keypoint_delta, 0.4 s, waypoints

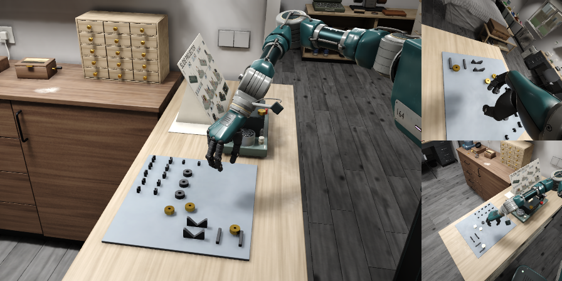R 51 574 905, -1 100 0, -77 -1 -64, 36, tips 15 21 124, 24 73 126, 6 73 126, -10 40 66, -22 39 59. Base. Camera 695, 1 49 87, 100 -2 0

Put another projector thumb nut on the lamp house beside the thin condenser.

R523558353490499503512499494t500501499i500500499m500500500r500500500l500500500 B500500500
